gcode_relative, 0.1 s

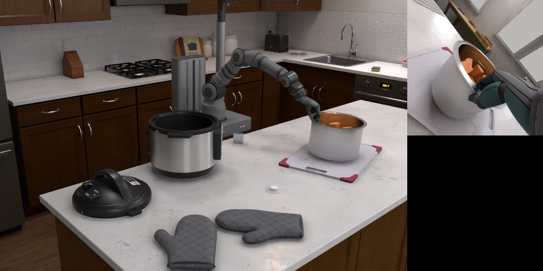R 657 79 152, 10 3 -99, 97 23 10, 0, tips 13 39 102, 17 48 105, 5 51 104. Base. Camera 1816 -1593 753, -71 62 -33, 65 76 0

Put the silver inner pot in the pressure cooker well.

G91 G1 X-7.2 Y-1.5 Z2.6
